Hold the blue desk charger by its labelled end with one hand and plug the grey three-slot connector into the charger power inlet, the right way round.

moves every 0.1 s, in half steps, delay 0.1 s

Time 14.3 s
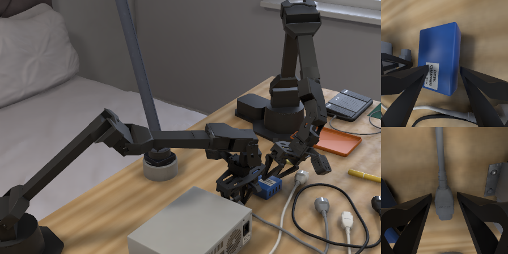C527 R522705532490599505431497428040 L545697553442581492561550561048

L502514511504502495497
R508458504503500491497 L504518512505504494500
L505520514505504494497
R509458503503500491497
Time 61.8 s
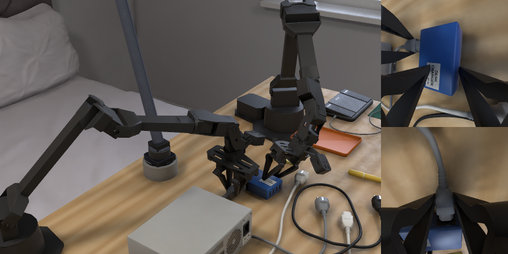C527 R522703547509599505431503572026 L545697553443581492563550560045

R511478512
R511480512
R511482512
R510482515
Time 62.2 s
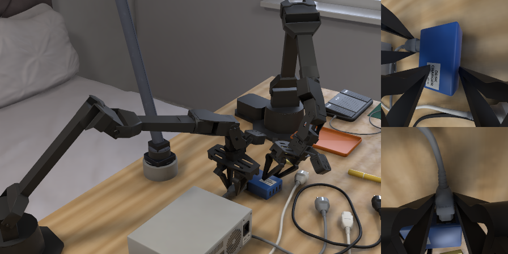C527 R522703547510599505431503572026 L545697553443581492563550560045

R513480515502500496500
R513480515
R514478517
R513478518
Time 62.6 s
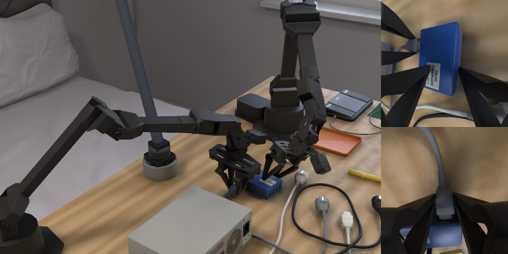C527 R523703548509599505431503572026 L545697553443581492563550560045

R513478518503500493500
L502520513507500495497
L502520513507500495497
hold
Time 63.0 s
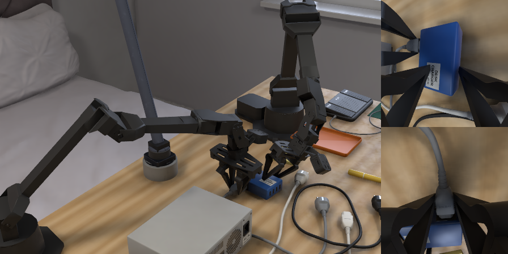C527 R524703548509600504430503572026 L545697553443582492563550560045

L502520513507500495497
L502520513508500497497
L502520513508500497497
hold
hold
hold
hold
hold
hold
hold
hold
hold
hold
hold
hold
hold
hold
hold
hold
hold
hold
hold
hold
R509478516
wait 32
R519472516504504492500 L494516509505502497500
R526468516505508489500 L486514505503504498500
R534462518508510487500 L476512504503504501497
R537458515509512484500 L469512504503506501497
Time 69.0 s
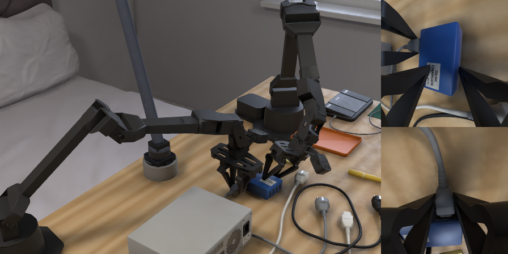C527 R524703549509600504431503572026 L545697553443581492563550560045

R542454515509512482500 L463510503503506501497
R545452515511514480500 L457508505504506502497
R549448515511514478500 L452508504
R550446512511514478500 L449506504503506505497
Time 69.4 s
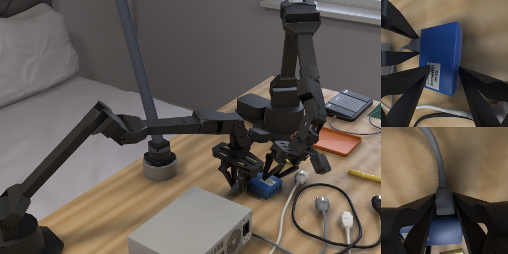C527 R525703550509599504432503573026 L545697553443582492563550559045

R550444509511514478500 L445506504503506505497
R552442508 L442504504
L439504503
hold
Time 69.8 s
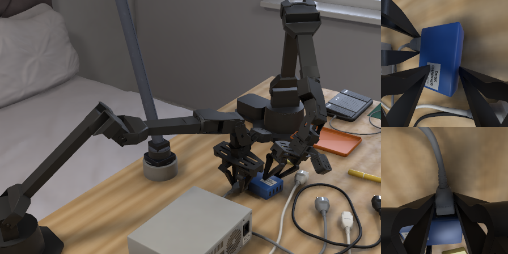C527 R526703551509599504434503575026 L546697553443582492563550559046

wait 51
R542452500509508482500 L452514511507504503500
R535460498507508485500 L468522517508504502500
R524468503505506489500 L483526517509504499500
R515474504503504493500 L494528516508502497500
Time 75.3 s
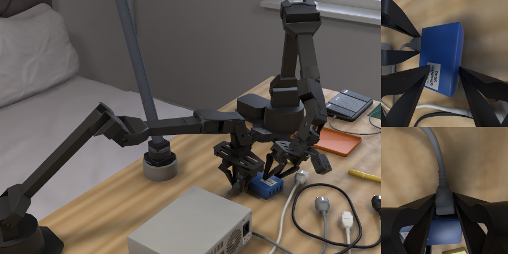C527 R526703551509599504434503575026 L546697553443581492564551558046

R511472495 L500528517
R510470483502504496500 L503530518
R509470482
hold
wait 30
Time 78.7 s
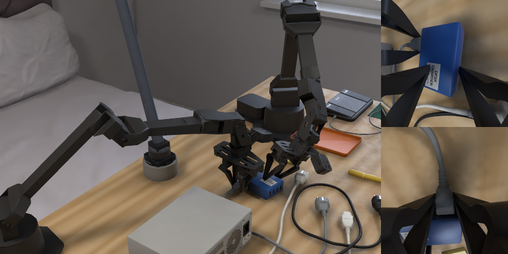C527 R526703551509599504434503575026 L546697553442581492563551558046

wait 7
R508470494502504496520 L502508503502502496510
R508470504504504495500 L500490493496500498509
R508468509 L500482490494500499500
R509462513504500492500 L498472487
R512438514506498491500 L503456486491500501500
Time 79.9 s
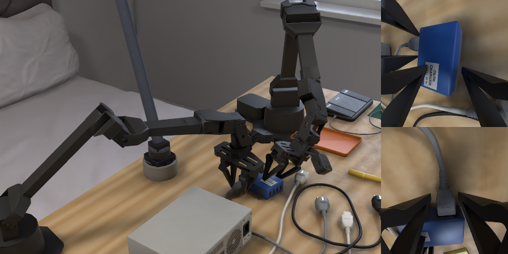C527 R526703550509600504436502577046 L546698553443582492564550558055

R512412511505498489500 L510434483488500501500
R509390506 L520414484
R507374503 L530402487
R504370502506500491500 L532402493
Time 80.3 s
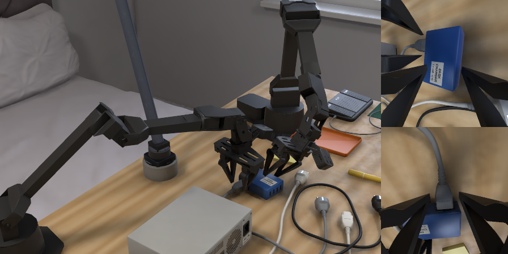C527 R525698551508600504435502576046 L547691552442581491564551558055

R504380502504500492500 L531406496
R503398501 L525418497492502498500
R503414498503502493500 L519428496
L513446494
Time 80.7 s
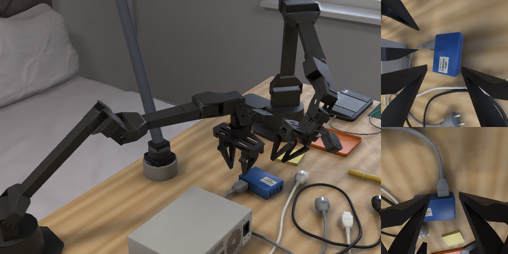C527 R525688551508600504435502576046 L552680553442581491564552557055

hold
R507454500
hold
hold
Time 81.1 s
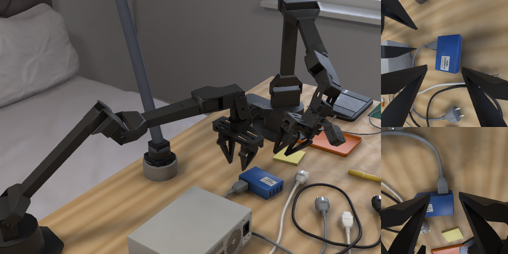C527 R525684550508600504435502576046 L552677553442581491564552557055

hold
hold
hold
hold
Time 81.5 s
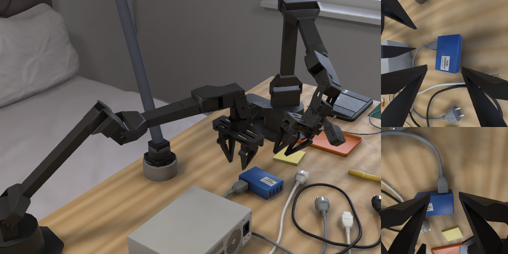C527 R525684551508600504436502576046 L552677553442581491564552557055

hold
hold
hold
hold
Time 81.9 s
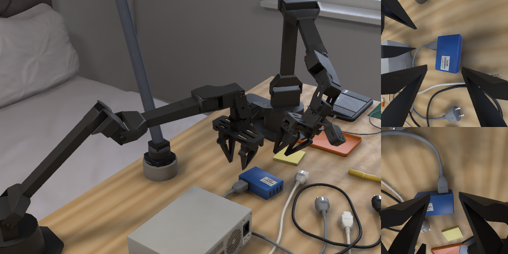C527 R525684551508600504436502576046 L552677553442581491564552557055

done
